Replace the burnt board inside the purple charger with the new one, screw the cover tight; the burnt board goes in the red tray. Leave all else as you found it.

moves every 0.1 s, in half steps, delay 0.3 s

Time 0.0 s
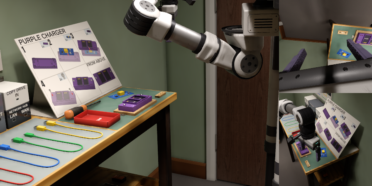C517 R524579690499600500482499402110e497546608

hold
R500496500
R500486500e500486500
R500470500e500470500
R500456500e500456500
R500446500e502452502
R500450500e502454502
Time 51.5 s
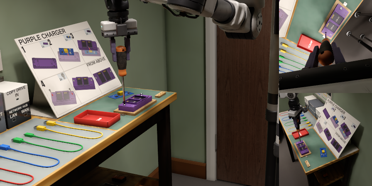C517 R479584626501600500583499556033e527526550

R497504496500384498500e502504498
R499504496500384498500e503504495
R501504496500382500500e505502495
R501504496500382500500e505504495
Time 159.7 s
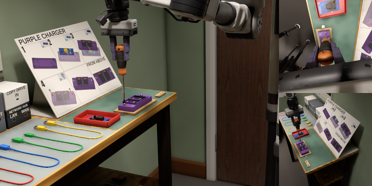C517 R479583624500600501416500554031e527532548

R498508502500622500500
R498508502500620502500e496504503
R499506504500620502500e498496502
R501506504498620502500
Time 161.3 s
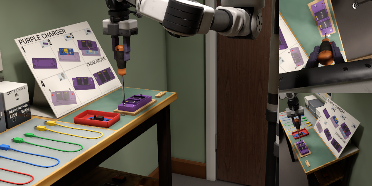C517 R480583626500600500565500424031e524539548

R499506496500612502500
R500506498500572502500
hold
R498506500500506500500
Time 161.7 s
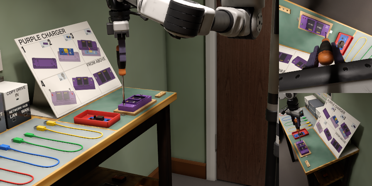C517 R481583625500600500486500401031e525540547

hold
hold
R502494502500490500500
R502484502500476500500
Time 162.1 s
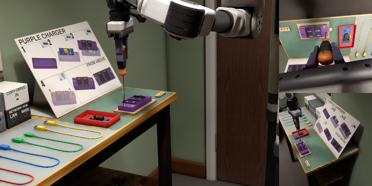C517 R481583625500600500465500406031e524541547

R503484504500438500500
R501490504500400500500
R499498504500380500500e512448508
R497500505500376500500
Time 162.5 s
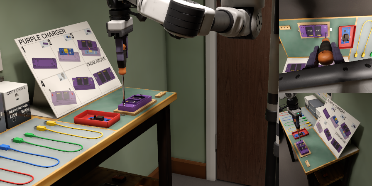C517 R481581625500600500476500403031e525538548

R496500503500376500500
R494498503502376498500
R494498503502376498500e501484506
R494500501500376500500e501492504
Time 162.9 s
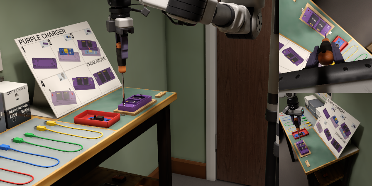C517 R480581626500600499566500424031e527528549

R496500499500376500500e496506501
R496500499500376500500e502496500
R496500499500376500500e498506498
R495500497500376498500
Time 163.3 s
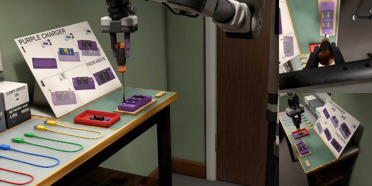C517 R479581626500600500600500492031e528525550

R497498494500376500500e504500497
R497498494500376500500e506496497
R499500496500376500500e501508496
R499500494500376498500e504496499
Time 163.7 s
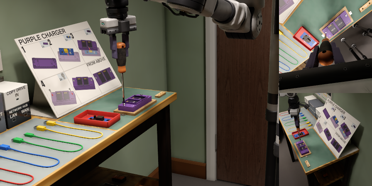C517 R478581626501600500569499572031e528524550

R501500496500376498500e503504495
R503498495500376500500e508496497
R503500495500376500500e505504495
R503500495500378500500e508496497
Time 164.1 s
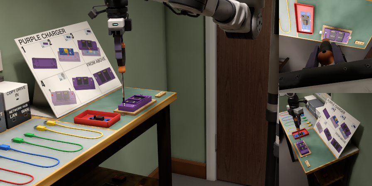C517 R478581624500600500487500599031e529525549

R504502497500396498500e501506496
R504504499500420498500e495514497
R502512502500454500500
R502520500500490500500
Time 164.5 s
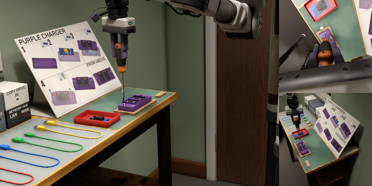C517 R479581624499600500416499554031e530525549

R500516500500544500500
R496506501500592500500
R494506503500618500500e487528498
R494506503500622500500
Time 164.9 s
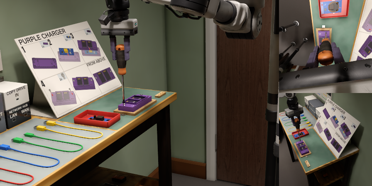C517 R479583624500600500406500533031e529528548

R497506505500624500500
R499506504500624502500
R499506504500624500500
R501506504500624500500
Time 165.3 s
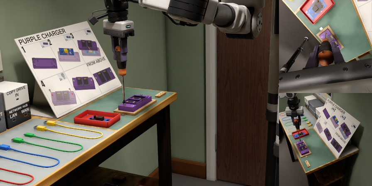C517 R478583624500600500469500595031e526534548

R501506504500624500500e494506503
R503504504500622500500
R503502504500622500500e496500503
R503502504500624500500e500496500
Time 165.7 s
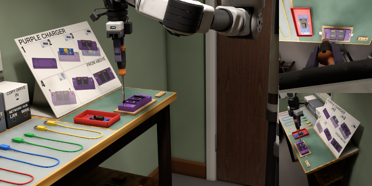C517 R478583625500600500543499590031e523539548

R504500501500624500500
R506498501500624502500e504492499
R504500501500622502500e502496500
R504500499500620502500e504500497
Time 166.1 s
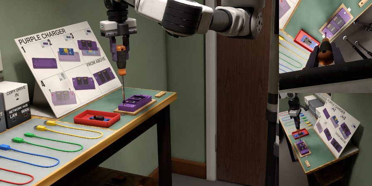C517 R479583626501600500597499525031e523540549

R504502497500620502500e506496497
R504504497500622500500
R504506497500622502500e503508495
R503506495500622502500e507502495
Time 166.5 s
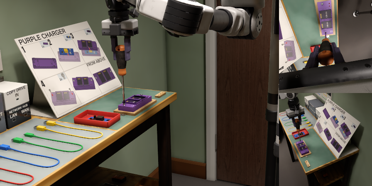C517 R480583626500600500581500442031e524539548

R501506496500622500500
R499506496500614500500e506494497
R500506498500574500500e508482499
hold
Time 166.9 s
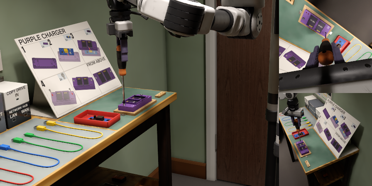C517 R481583625500600500508500400031e525540547

hold
hold
R500494500500492500500
R500484500500478500500
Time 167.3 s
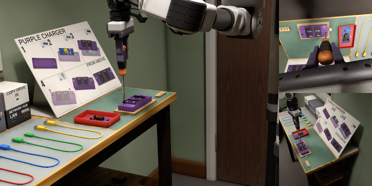C517 R481583625499600500465500406031e526537547

R500484502500438500500
R501492504500400500500
R497498505500380500500
R497498505502376498500e514448510
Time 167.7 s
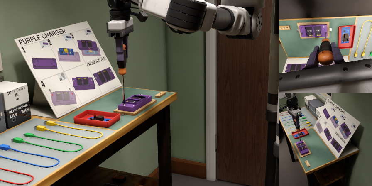C517 R481581625500600500476500403031e526535548

R497498505502376498500e508464509
R496498503500376500500e501486506
R494500503500376500500e496500503
R494500501500376500500e496500503
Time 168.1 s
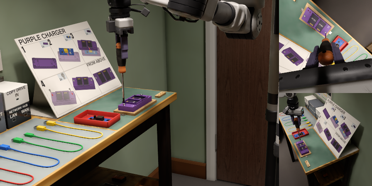C517 R480581626500600500557500418031e528525549

R496500501500376500500e498500500
R496500499500376500500e498502500
R495500497502376500500
R495500497502376500500e502498500
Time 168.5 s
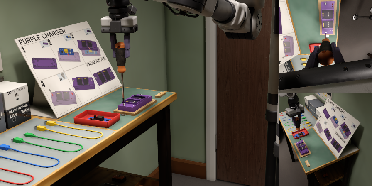C517 R479581626500600500600500492031e528525550

R497498494500376498500e502498500
R497500496500376498500e498508498
R499500494500376500500e506496499
R501500496500376500500e503504495
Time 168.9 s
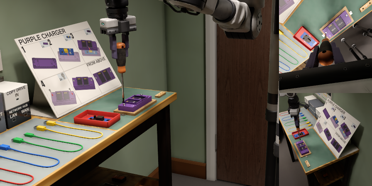C517 R479581626500600501569499572031e528525550

R501498494500376498500e506496497
R501500496500376498500e503504495
R503500495500374500500e508494499
R506500497500378500500e503506495
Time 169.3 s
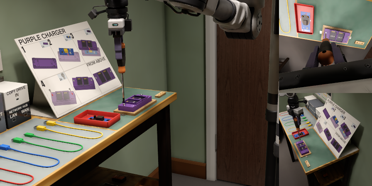C517 R479581624500600501487499599031e529525549

R504500497500396498500
R502504500500420498500
R502512500500454500500e504492501
R502520500500490500500
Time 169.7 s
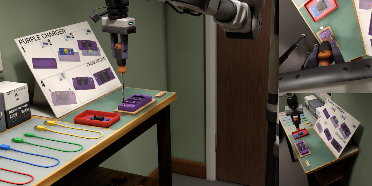C517 R479581624500600501416499554031e530525548

R498516500500546500500
R496506501500592500500
R496506503500616500500
R496506503500622500500e486532499
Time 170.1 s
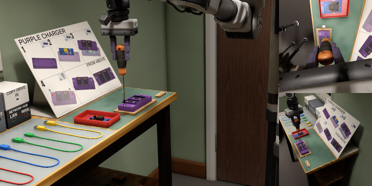C517 R479583624500600501406500533031e530525548

R496506503500624500500
R499506504500624500500
R499506504500624500500
R501506504500624500500
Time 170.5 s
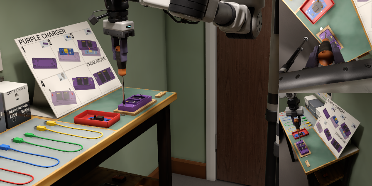C517 R479583624500600501459499591031e527532548

R501506504500624500500
R503504504500624500500e494512501
R503502504500624500500e498496502
R505502503500624502500
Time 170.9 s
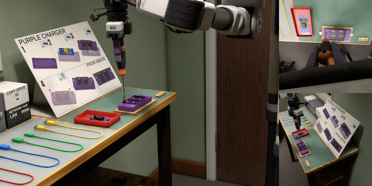C517 R478583625500600501543499590031e524539548

R505500503498624502500e500496500
R504500501500622500500e500496500
R504498499500622500500e502494500
R506500499500622502500e506496497
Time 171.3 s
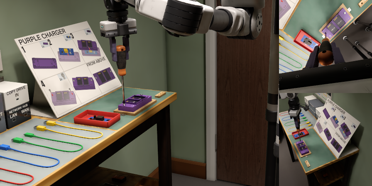C517 R479583626500600500599500514031e523539549

R506502497500622502500
R504504497500620502500e504504497
R501506496500620500500e504500497
R501506496500622500500
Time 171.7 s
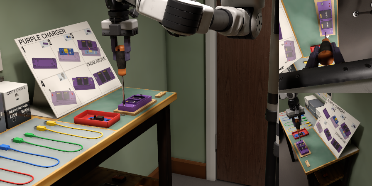C517 R480583626500600500581500442031e524539548

R501506496500622502500e506498497
R501506496500614502500e508494497
R502506498500574500500
R500506500
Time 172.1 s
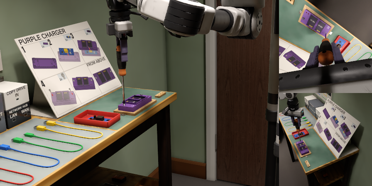C517 R481583625500600500508500400031e524540547

hold
R500506500500500500500
hold
R500504500500498500500
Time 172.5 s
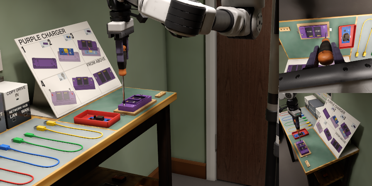C517 R481583625500600500465500406031e525539547

R500494500500492500500
R500484502500478500500
R500484502500438500500
R499492504500400498500
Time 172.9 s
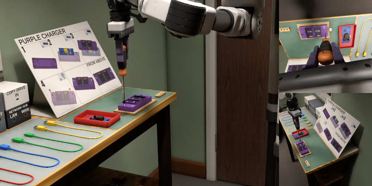C517 R481583625500600500466500406031e525539547

R499498504500380498500
R497500505500376500500
R497498505500376500500
R496498503500376500500
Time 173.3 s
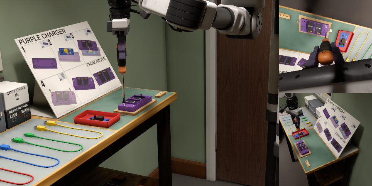C517 R481581625500600500516500401031e526532548

R494498503502376500500e503482506
R494500501502376500500e500498502
R494500499500376500500e496506501
R496500499500376498500e498498502
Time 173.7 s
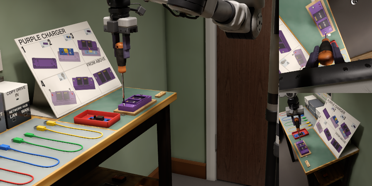C517 R480581626500600499587500450031e528525550

R496500499500376500500e498504498
R495500497500376500500e502500498
R497500494500376500500e502504498
R499500494500376498500
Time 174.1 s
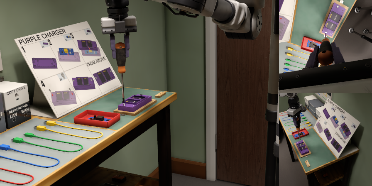C517 R479581626501600500593499536031e527525550

R499500494500376500500e504502497
R499498494500376500500e508496497
R501500496502376500500e503508495
R503498495500374498500e506494499
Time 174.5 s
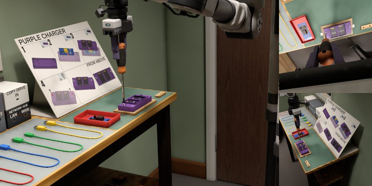C517 R478581625500600500531500595031e528524550

R504500497500376498500e501506496
R504500497500380498500e506492499
R504502497500396500500e504502497
R504504497500418500500e499510496
